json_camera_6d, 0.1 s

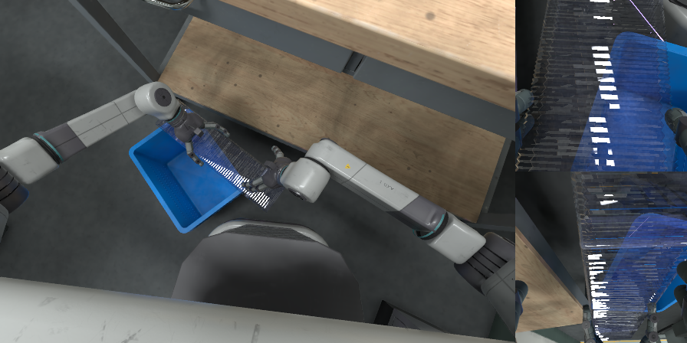R 12 -11 700, -39 -14 91, -58 80 -13, 126, tips 0 -74 146, 12 73 147, -12 73 147. L -154 -82 769, 49 47 74, -62 78 -9, 114, tips 0 65 146, 12 -65 147, -12 -68 147. Camera 1097, -5 -15 -99
{"right": {"position": [0.012, -0.011, 0.700], "rotation": [0.714, 0.580, 0.392, -0.582, 0.803, -0.127], "gripper": 0.126, "thumb": [0.000, -0.074, 0.146], "index": [0.012, 0.073, 0.147], "middle": [-0.012, 0.073, 0.147]}, "left": {"position": [-0.154, -0.082, 0.769], "rotation": [0.620, 0.414, -0.667, -0.617, 0.782, -0.088], "gripper": 0.114, "thumb": [0.000, 0.065, 0.146], "index": [0.012, -0.065, 0.147], "middle": [-0.012, -0.068, 0.147]}}

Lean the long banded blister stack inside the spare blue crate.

{"right": {"position": [0.025, -0.008, 0.698], "rotation": [0.715, 0.580, 0.390, -0.582, 0.803, -0.128], "gripper": 0.126, "thumb": [0.000, -0.074, 0.146], "index": [0.012, 0.074, 0.147], "middle": [-0.012, 0.074, 0.147]}, "left": {"position": [-0.204, -0.097, 0.760], "rotation": [0.593, 0.470, -0.654, -0.670, 0.738, -0.077], "gripper": 0.100, "thumb": [0.000, 0.036, 0.148], "index": [0.012, -0.040, 0.150], "middle": [-0.012, -0.050, 0.152]}}
